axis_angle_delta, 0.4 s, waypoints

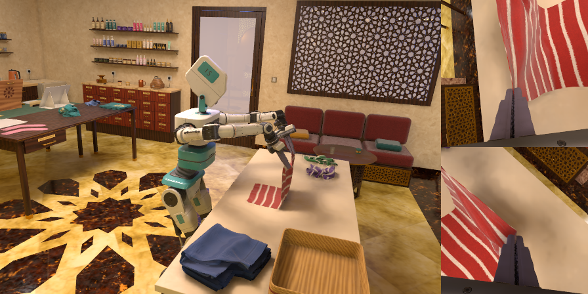R 640 -147 251, 50 27 -82, 61 -78 11, 2. L 638 106 251, 50 -34 -80, -85 -1 -52, 2. Base. Camera 805 -1822 857, -30 90 -30, 94 33 5

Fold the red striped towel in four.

right position: 0.4 -0.2 -0.6; rotation: -0.90 -0.29 -0.33 0.4; gripper: 0.2
left position: 0.5 0.2 -0.7; rotation: -0.24 -0.97 0.01 0.5; gripper: 0.3
base: 0.0 0.0 0.0
